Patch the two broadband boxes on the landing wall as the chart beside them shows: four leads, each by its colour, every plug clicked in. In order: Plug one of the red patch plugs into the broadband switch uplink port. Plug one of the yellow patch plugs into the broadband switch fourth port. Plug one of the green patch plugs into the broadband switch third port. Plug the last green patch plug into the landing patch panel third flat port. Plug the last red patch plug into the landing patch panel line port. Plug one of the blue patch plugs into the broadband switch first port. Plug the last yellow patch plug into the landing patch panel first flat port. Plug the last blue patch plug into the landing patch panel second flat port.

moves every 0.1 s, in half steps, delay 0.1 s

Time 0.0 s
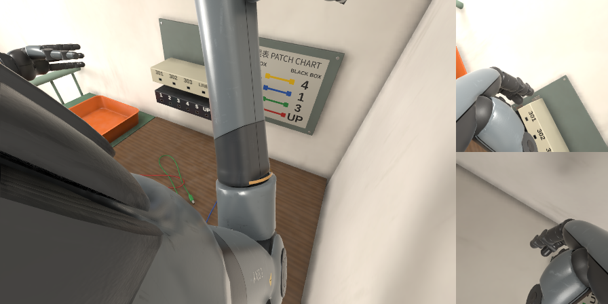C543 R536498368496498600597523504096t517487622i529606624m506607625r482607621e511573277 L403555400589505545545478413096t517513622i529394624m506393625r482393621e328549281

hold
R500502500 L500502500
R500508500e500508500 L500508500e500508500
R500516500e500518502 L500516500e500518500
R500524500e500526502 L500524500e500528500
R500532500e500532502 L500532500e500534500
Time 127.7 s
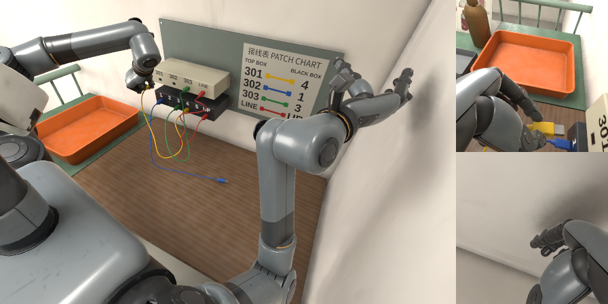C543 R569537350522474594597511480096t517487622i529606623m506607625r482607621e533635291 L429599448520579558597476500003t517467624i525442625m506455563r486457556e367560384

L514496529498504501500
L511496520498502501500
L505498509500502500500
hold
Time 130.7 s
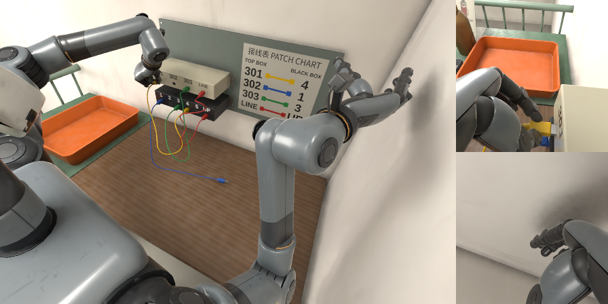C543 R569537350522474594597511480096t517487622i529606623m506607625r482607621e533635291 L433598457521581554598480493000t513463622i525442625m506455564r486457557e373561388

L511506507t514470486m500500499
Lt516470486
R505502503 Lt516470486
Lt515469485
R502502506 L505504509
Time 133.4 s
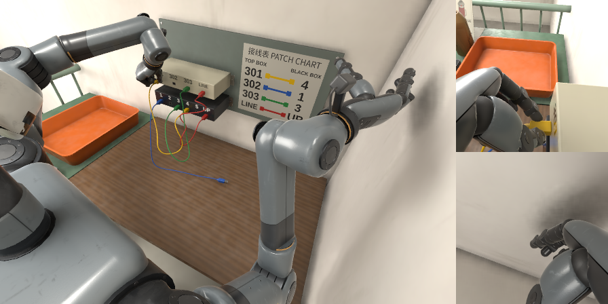C543 R569537349522474594597511480096t517487622i529606623m506607625r482607621e533635291 L434598459521581554598480492001t516466623i525441625m506455563r486457557e374561389

L499514503t502501500i500498500
L496506493t501501500i500498500
L494498487t501502500i500498500
R497498497 L494496487t500508500i501493500m500501504r500501504
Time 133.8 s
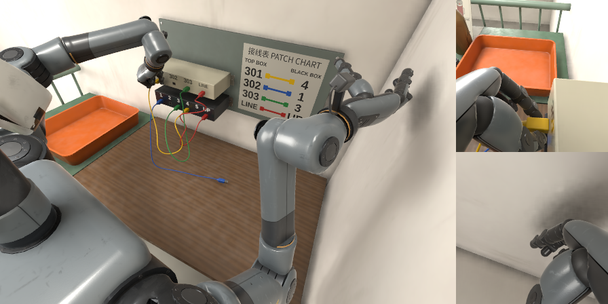C543 R570537350522474594597511480096t517487622i529606623m506607625r482607621e533635291 L434600458521582554598480492006t517469623i525438625m506455563r486457557e373562388

L495494491m500502507r500502506
L495490491t499505500m500501508r500502507
R502500499 L494484483m500500506r500501505
R501500497 L487474467m500499505r500500504
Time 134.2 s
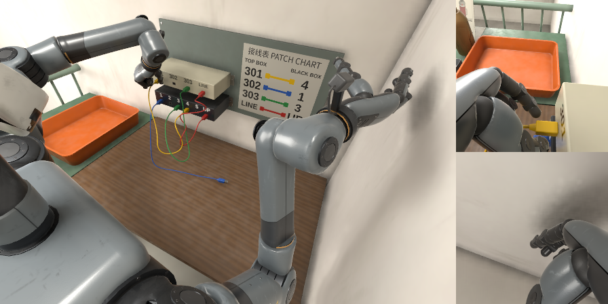C543 R569537351522474594597511480096t517487622i529606623m506607625r482607621e533635291 L433598456521582554598480492015t517476623i525432625m506457572r487460564e371561387

L480468452t500499500r500500502
L477472438500504500500t500499500m500500502
L481478426498508501500
L495488415499514503500
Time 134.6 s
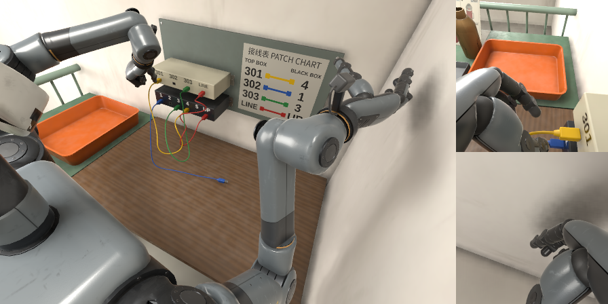C543 R569537350522474594597511480096t517487622i529606623m506607625r482607621e533635291 L428592443523581553597480489014t517475623i525432625m506456575r487460566e363559381

L513498407499524503500r500500501
L536512406497534503500
L552526409497540503500
L562544416497544503500
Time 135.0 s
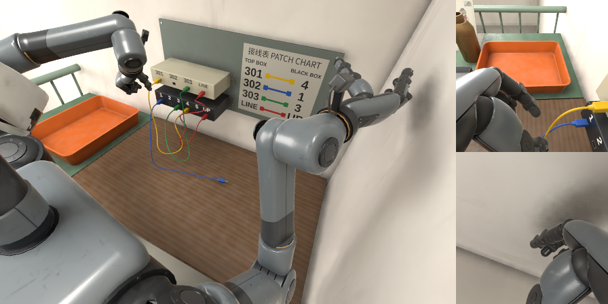C543 R569537350522474594597511480096t517487622i529606623m506607625r482607621e533635291 L435594422533582546593482467014t517475623i525432625m506456575r487460567e358558377

L567556423497546503500e506498506
L569568435497544503500e518500517
L572574444496544501500
L571584455496540501500
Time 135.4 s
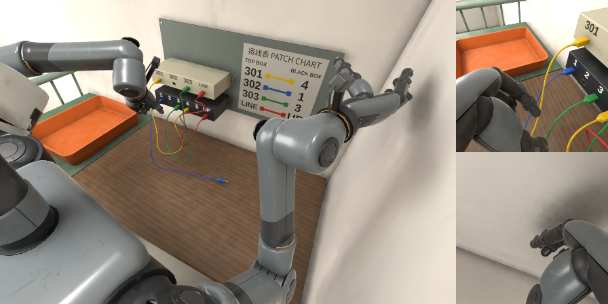C543 R569537350522474594597511480096t517487622i529606623m506607625r482607621e533635291 L448606409543584534580483442014t517475623i525432625m506456575r487460567e362559380

L570590464497538503500
L569596473497536503500
L569596479498534501500
L567600486498532501500e556538536
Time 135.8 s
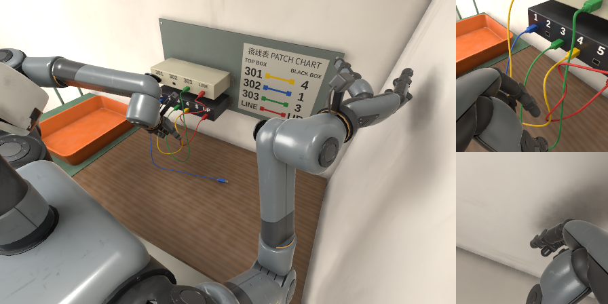C543 R569537350522474594597511480096t517487622i529606623m506607625r482607621e533635291 L463626400548585519561483422014t517475623i525432625m506456575r487460567e373565389

L564600491498532501500e554540530
L563600493498530501500e558546527
L561598494500526500500
L558592491500522500500
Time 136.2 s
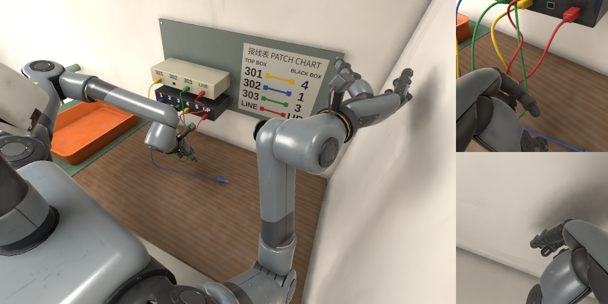C543 R569537350522474594597511480096t517487622i529606623m506607625r482607621e533635291 L479650397551586505540482410014t517475623i525432625m506456575r487460567e386575395

L556582490500520500500
L547564497500516500500
L537548509500510500500
L527530525500506500500
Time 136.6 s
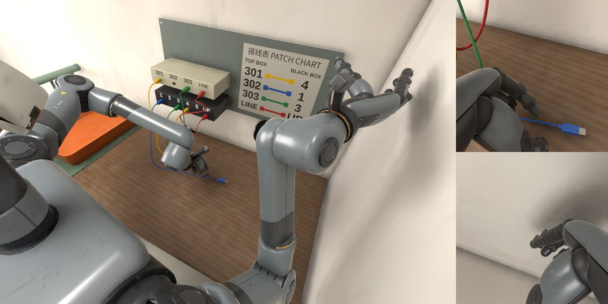C543 R569537350522474594597511480096t517487622i529606623m506607625r482607621e532635291 L489664395550586499529482406014t517475623i525432625m506456575r487460567e396584397

L515518533500504500500
L506506532
L502500525
L501498515
